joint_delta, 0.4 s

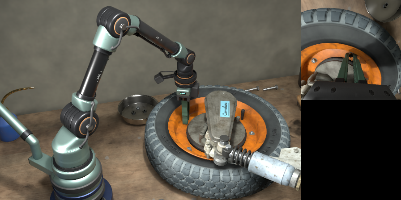R joints 14 27 107 46 56, 401 -98 91, 1 0 -100, 94 35 1, 12. Camera -546 -686 971, 64 49 -58, 58 -82 -6

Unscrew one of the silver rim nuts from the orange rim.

R500502497503540515
